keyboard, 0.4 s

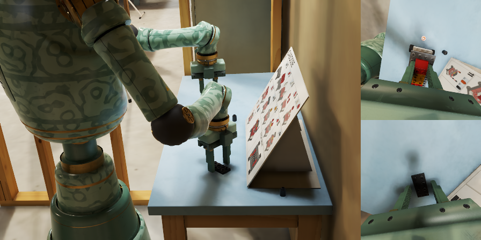R 60 683 1144, 0 100 0, 77 0 64, 51. L 52 584 1427, 0 100 0, 100 0 5, 31. Base. Camera 1440, -3 42 91, 100 8 0

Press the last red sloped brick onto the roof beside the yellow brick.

R> f4 L> x31
